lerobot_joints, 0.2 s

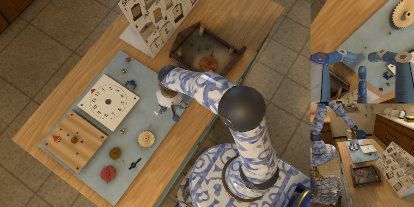R joints -2 18 -15 123 7 39 -36, 425 -75 107, 0 -1 -100, 95 31 0, 27, tips 0 -22 132, 18 11 132, -19 11 133. Torso joints 516. Base. Camera 209 279 1213, 22 -28 -93, -82 -57 -3
{"j1.pos": -2.2, "j2.pos": 18.5, "j3.pos": -15.3, "j4.pos": 122.7, "j5.pos": 6.8, "j6.pos": 39.5, "j7.pos": -35.8, "grip.pos": 19, "thumb_x.pos": 0.0, "thumb_y.pos": -21.6, "thumb_z.pos": 132.1, "index_x.pos": 18.5, "index_y.pos": 10.5, "index_z.pos": 132.2, "middle_x.pos": -18.6, "middle_y.pos": 11.0, "middle_z.pos": 132.7, "t1.pos": 515.9, "forward.pos": 0.0, "left.pos": 0.0, "turn_left.pos": 0.0}

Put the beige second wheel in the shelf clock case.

{"j1.pos": -9.2, "j2.pos": 18.0, "j3.pos": -14.2, "j4.pos": 123.6, "j5.pos": 6.8, "j6.pos": 38.9, "j7.pos": -24.4, "grip.pos": 19, "thumb_x.pos": 0.0, "thumb_y.pos": -21.5, "thumb_z.pos": 132.1, "index_x.pos": 18.5, "index_y.pos": 10.7, "index_z.pos": 132.2, "middle_x.pos": -18.8, "middle_y.pos": 11.2, "middle_z.pos": 132.8, "t1.pos": 515.9, "forward.pos": 0.0, "left.pos": 0.0, "turn_left.pos": 0.0}
